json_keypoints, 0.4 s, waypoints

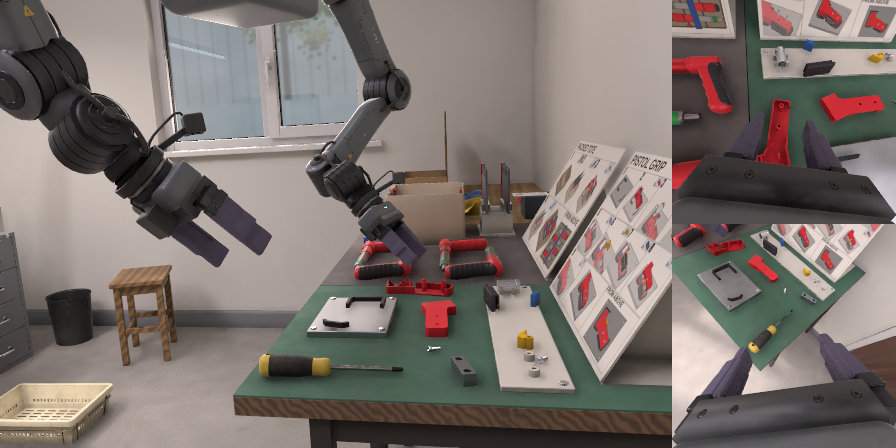R 205 -362 208, 43 56 -71, 90 -34 28, 94. L 248 156 81, 70 -1 -71, -1 -100 0, 54. Base. Camera 638 -922 350, -46 87 -17, 89 45 -6
{"right": {"points": [152.7, -429.3, 292.6, 153.5, -342.9, 191.7, 255.8, -381.8, 223.5]}, "left": {"points": [163.9, 156.8, 166.1, 248.1, 119.0, 80.9, 248.6, 193.1, 80.8]}, "base": [0.0, 0.0, 0.000]}

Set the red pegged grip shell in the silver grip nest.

{"right": {"points": [153.2, -429.6, 292.6, 154.0, -343.1, 191.7, 256.3, -382.0, 223.6]}, "left": {"points": [163.6, 156.6, 106.0, 249.4, 121.5, 21.3, 247.4, 195.6, 21.0]}, "base": [-0.1, 0.1, 0.000]}
